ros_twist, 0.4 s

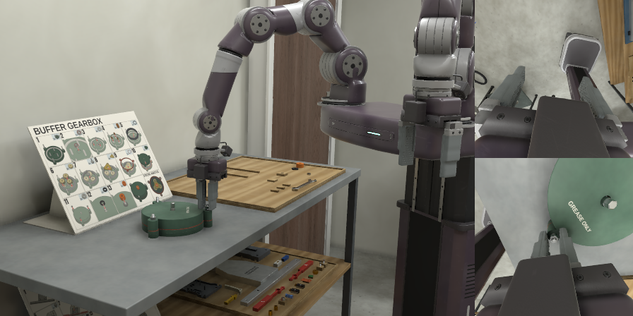R 437 -242 62, 0 0 -100, 66 -75 0, 21. L 248 341 274, 0 0 -100, 0 -100 0, 94. Base. Camera 973 1089 483, -41 -89 -20, -91 42 1

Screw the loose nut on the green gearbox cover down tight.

right_twist: {linear: {x: 0.000, y: -0.002, z: 0.000}, angular: {x: 0.00, y: 0.01, z: 1.10}}
right_gripper: {position: 0.007}
left_twist: {linear: {x: -0.001, y: 0.000, z: 0.000}, angular: {x: 0.00, y: 0.00, z: 0.00}}
left_gripper: {position: 0.094}
cmd_vel: {linear: {x: 0.000, y: 0.000}, angular: {z: 0.000}}
